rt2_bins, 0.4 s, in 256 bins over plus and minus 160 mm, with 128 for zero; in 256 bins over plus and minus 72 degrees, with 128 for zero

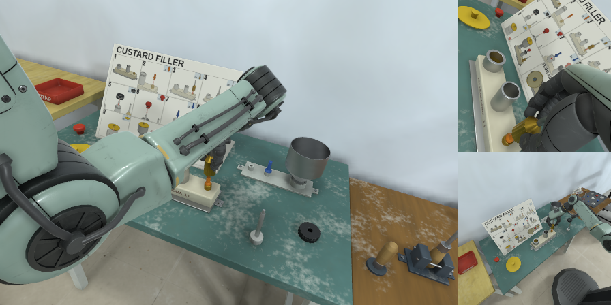R 543 -20 144, 0 -1 -100, 65 76 0, 23, tips 20 35 148, 31 76 150, 8 77 150, -14 52 67. Camera 56 -210 545, 78 23 -58, 36 -93 11

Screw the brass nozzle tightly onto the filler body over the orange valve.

0 128 129 122 128 128 132 237 128 128 128 128 128 128 128 128 128 128 128 128
